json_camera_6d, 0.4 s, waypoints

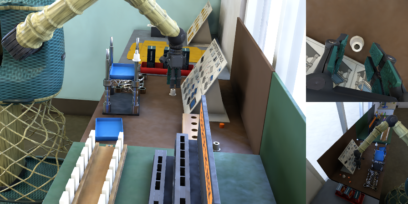R 100 -95 2078, -4 93 37, -23 -37 90, 45. Base. Camera 753, 5 -93 -38
{"arm": {"position": [0.100, -0.095, 2.078], "rotation": [-0.973, 0.044, -0.226, -0.226, -0.374, 0.900], "gripper": 0.045}, "base": [0.000, 0.000, 0.000]}

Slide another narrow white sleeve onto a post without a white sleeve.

{"arm": {"position": [0.099, -0.061, 2.091], "rotation": [-0.973, 0.045, -0.227, -0.227, -0.374, 0.899], "gripper": 0.045}, "base": [0.000, 0.000, 0.000]}
